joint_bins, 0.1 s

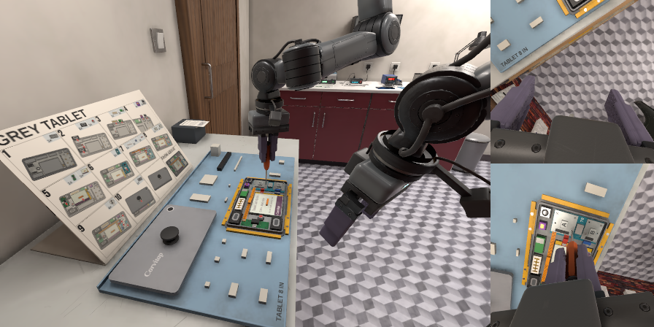R joints -17 -4 -41 95 71 -75 39, 241 -58 119, 0 0 -100, -95 -32 0, 16. L joints -57 20 -3 122 -24 -46 -12, 109 214 138, 18 -21 -96, -77 -64 0, 94. Torso joints 727. Base. Camera 254 511 395, 7 -88 -47, -100 -8 -1

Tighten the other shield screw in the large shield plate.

131 137 121 130 114 121 109 38 128 128 128 128 128 128 128 254 128 128 128 128
